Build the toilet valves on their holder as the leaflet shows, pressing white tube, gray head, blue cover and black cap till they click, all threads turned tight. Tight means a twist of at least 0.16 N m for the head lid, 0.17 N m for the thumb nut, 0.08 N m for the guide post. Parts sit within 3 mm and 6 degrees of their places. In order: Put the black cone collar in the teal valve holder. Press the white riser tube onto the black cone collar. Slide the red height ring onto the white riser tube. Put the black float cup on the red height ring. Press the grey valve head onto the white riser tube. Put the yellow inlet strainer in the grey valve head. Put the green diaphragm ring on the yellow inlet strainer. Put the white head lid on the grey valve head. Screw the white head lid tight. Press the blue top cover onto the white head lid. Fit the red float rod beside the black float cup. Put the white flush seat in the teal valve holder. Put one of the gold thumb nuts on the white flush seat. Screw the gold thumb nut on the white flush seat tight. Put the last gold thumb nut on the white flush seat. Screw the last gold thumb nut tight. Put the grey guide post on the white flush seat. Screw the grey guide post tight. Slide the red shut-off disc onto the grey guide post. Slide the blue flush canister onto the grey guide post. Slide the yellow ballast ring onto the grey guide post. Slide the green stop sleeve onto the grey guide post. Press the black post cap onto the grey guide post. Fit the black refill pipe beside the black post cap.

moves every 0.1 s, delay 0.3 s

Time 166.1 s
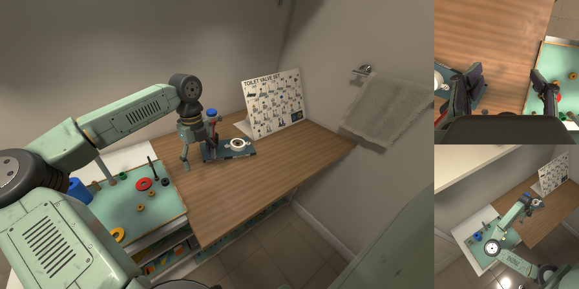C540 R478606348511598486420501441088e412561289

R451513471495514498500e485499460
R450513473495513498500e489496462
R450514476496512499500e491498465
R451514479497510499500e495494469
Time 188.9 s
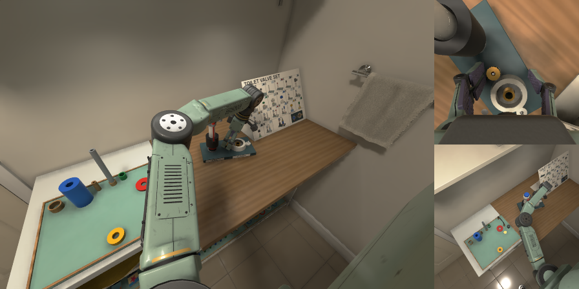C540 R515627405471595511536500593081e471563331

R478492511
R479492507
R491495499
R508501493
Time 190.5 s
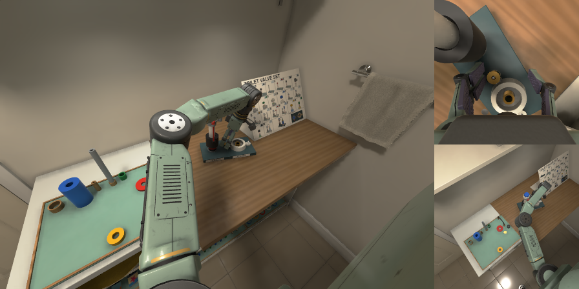C540 R510625406471595511536500593081e469563331

hold
R513504496
R524508492
R522507496
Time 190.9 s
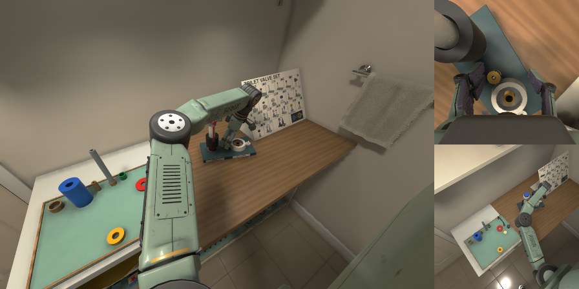C540 R510626406471595511536500593081e469563331

R506501505500499500500
R490495510
R478492511
R476492508
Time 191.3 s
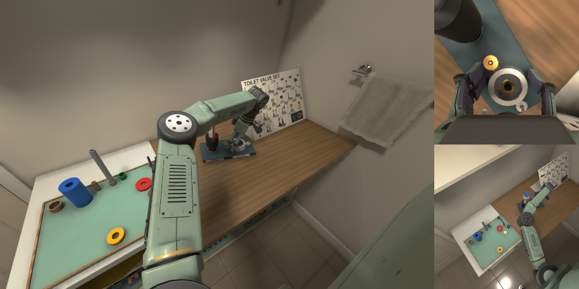C540 R517628405471595510535500594082e474564332

R486495501501500501500
R496498493500491501500
R498498490500480500500
R498499490500475500500
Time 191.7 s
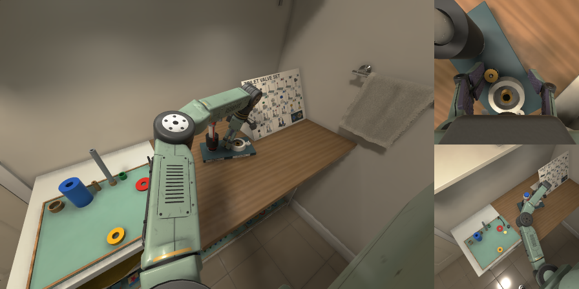C540 R510626407471595510534500594081e470563331

R497499490500474500500
R497498490500474500500
R498498491500475500500
R499499494500484500500
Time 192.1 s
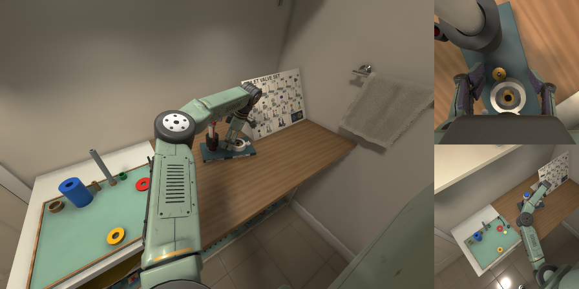C540 R509625403469595501502500600081e472563331

hold
hold
hold
R500500500500500500460
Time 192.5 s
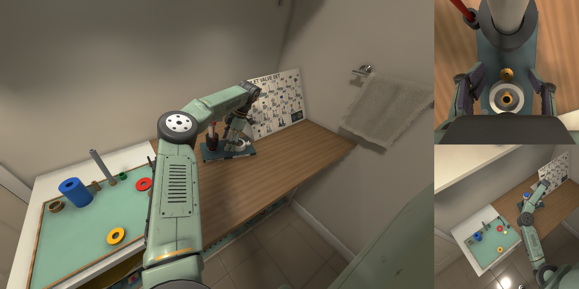C540 R509625400470595494478500598081e473564332

R500500500500500500460
R500500500500500500460
R500500500500500500460
R500500500500500500460
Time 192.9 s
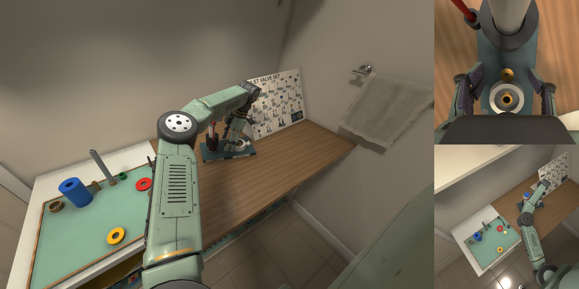C540 R509625400470595494478500598077e473564332

R500500500500500500460
R500500500500500500460
R500500500500500500460
R500500500500500500465
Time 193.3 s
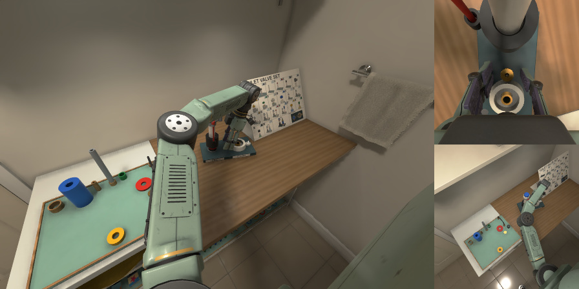C540 R509625400470595493478500598043e473564332

hold
hold
hold
hold
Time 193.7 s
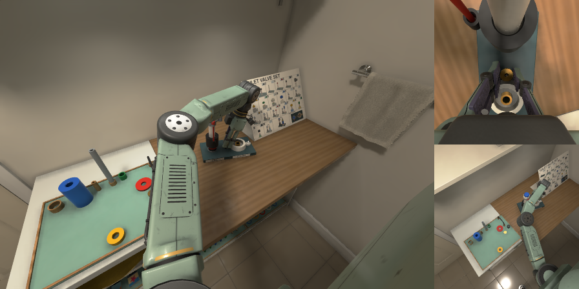C540 R509625400470595494478500598024e473564332

hold
R500500499499505501500
R499500499499513501500
R499500499499515500500
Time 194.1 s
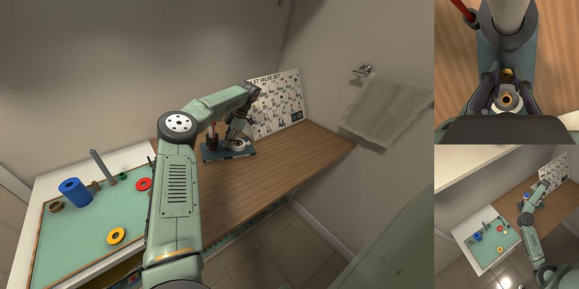C540 R509625400470595494478500598023e473564332

R499500499500510500500
hold
hold
R500500499499502500513
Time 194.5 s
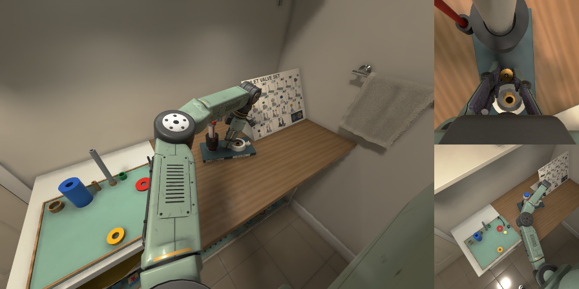C540 R508625400469595498492500600023e471563331

hold
hold
hold
R500498500
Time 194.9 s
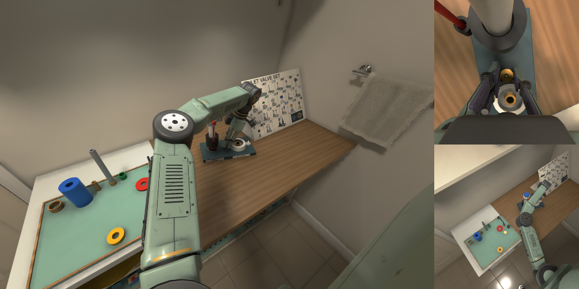C540 R509625400469595498494500600028e471563331

R501491500
R503482501
R506475501
R506472500
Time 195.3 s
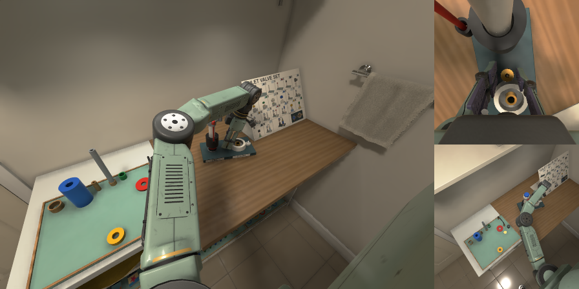C540 R509623400469595498494501600036e471562331

R505473497
R503476492
R504482478
R505490464500500499500
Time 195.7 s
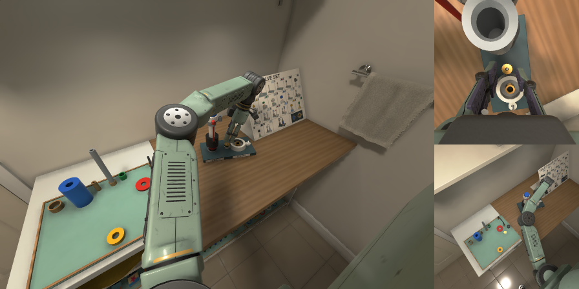C540 R511612400469595498495501600036e474557330

R504496453500500498500
R499501448500499497500
R492503446500499497500
R483504449499500496500
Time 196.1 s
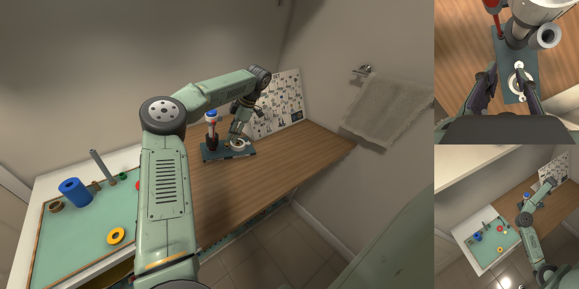C540 R513607387470595499495500600036e465552326

R472505455499500495500
R462505463499499494500
R455505472499499493500
R450505479499500493500
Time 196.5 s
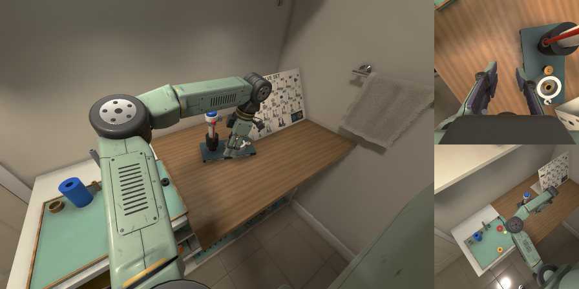C540 R506609366475597500495499600036e446548317

R447505485499500494500
R447505490499500495500
R446504492500499495500
R446504492500499495500
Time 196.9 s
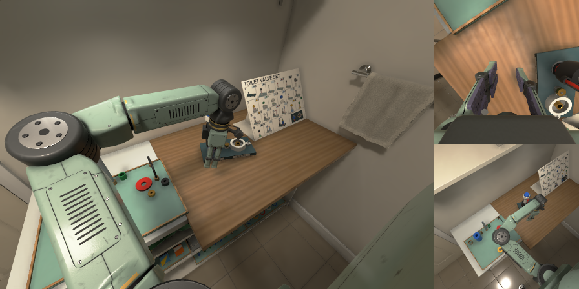C540 R486610357484599499495500600036e425550301

R446504490500500495500
R448505488500500495500
R449506483500500496500
R453507478500500496500
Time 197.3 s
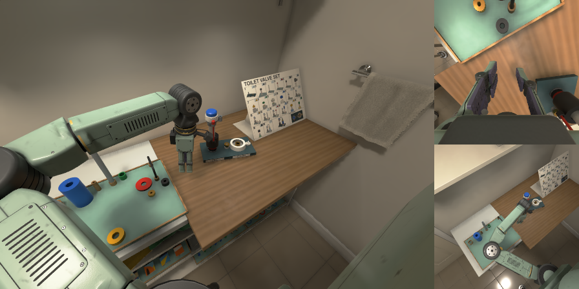C540 R464612353492600500494500600036e411556284

R460511472500500497500
R470516470500500497500
R483519477
R492519486
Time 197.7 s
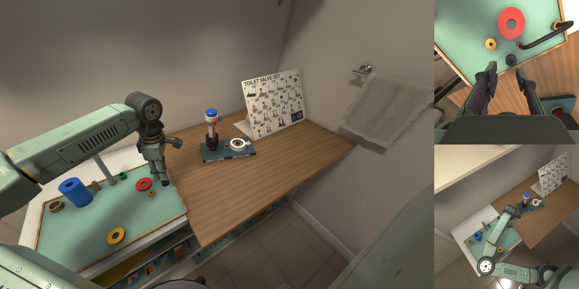C540 R444615344498600500494500600036e402562265

R498512495
hold
hold
R501500500
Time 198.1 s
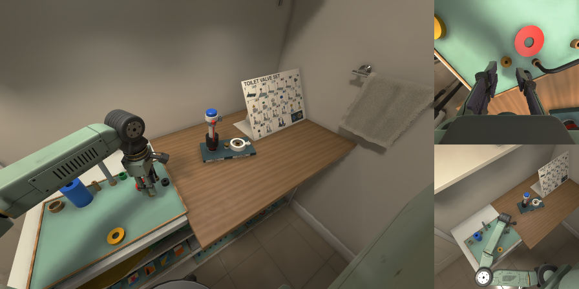C540 R440622337500600500494500600036e400566256

R500501500500500500506
R499508500
R499515500
R499518500
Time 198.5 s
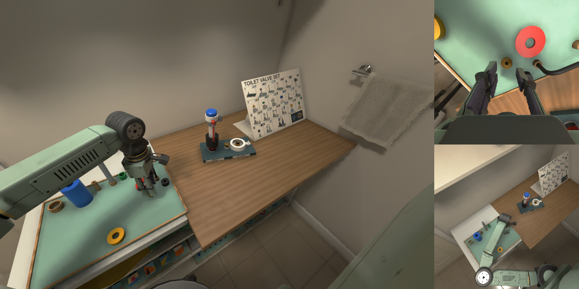C540 R440623338500600500494500600037e400566257

R500517500
R500511500
hold
hold
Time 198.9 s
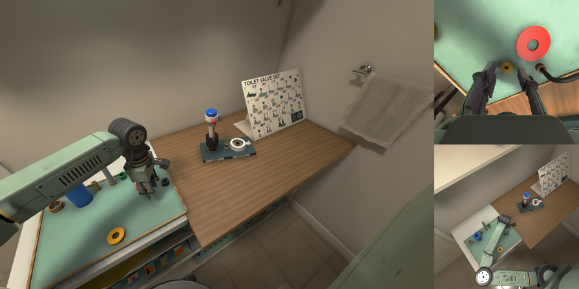C540 R439629338500600500494500600042e399570257

hold
R500500500500500500478
hold
hold
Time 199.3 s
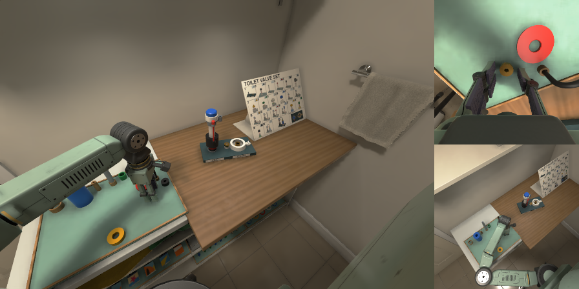C540 R439630338500600500494500600042e399570257

hold
hold
hold
R501495500
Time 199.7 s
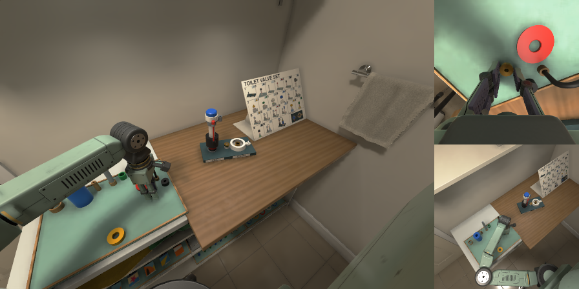C540 R439630338500600500494500600024e399570257

R502487500
R510481501500499500500
R524480502500497500500
R539484506499495500500
